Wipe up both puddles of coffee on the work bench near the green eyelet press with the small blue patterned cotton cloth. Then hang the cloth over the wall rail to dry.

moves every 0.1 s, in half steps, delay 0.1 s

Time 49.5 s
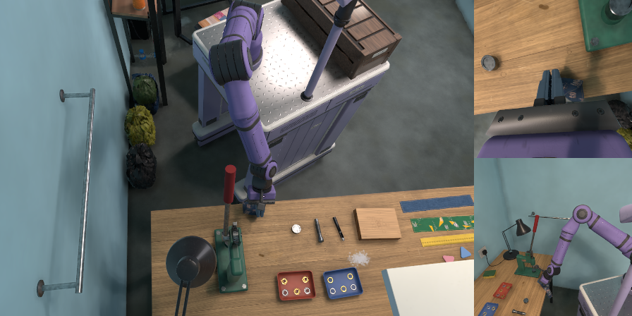C563 R550824351503582443400500495002e513691416

R510510428
R508510427
R510512428
R511510432
R509514444
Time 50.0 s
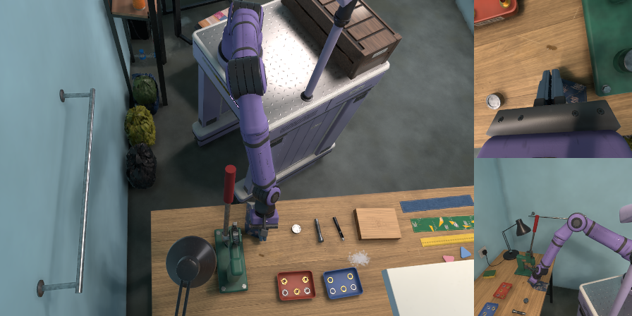C563 R552829329503582443400500495002e527701410

R506516454
R505516466
R503510478
R501506490
hold
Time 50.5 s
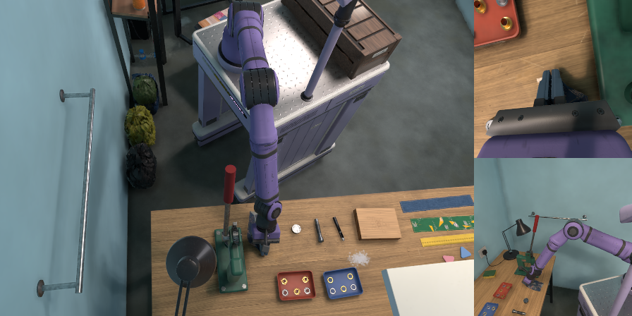C563 R553832320503582443400500495002e534706408

hold
hold
R513504498
R525504495
R525504493
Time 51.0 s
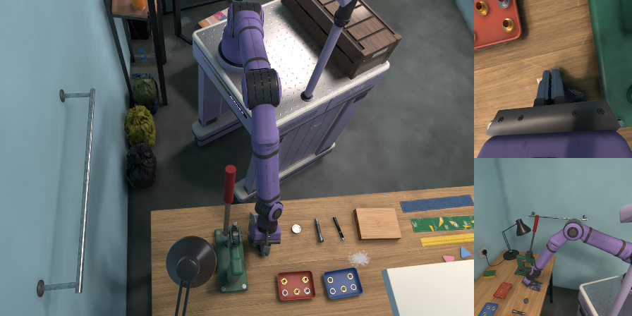C563 R555832319503582443400500495002e537707408

R514504494
R497504491
R475504488
R462504486
R462504488
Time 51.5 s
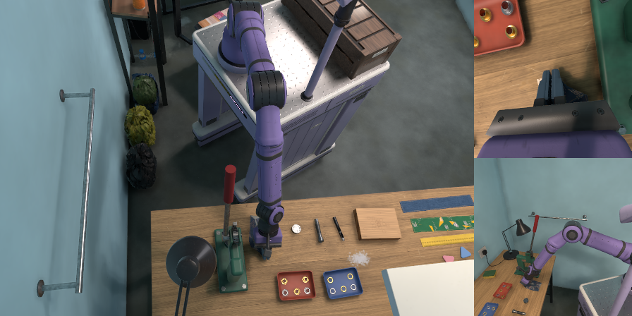C563 R554832316503582443400500494002e539708408

R476504490
R492504491
R513504493
R531504495
R541504496
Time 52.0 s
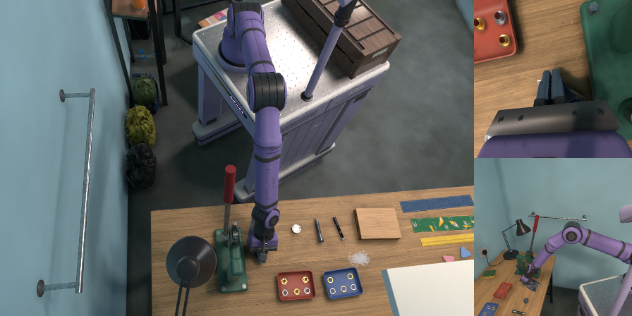C563 R552832313503582443400500495002e542710407

R543504497
R530504497
R510504495
R488504490
R471504487
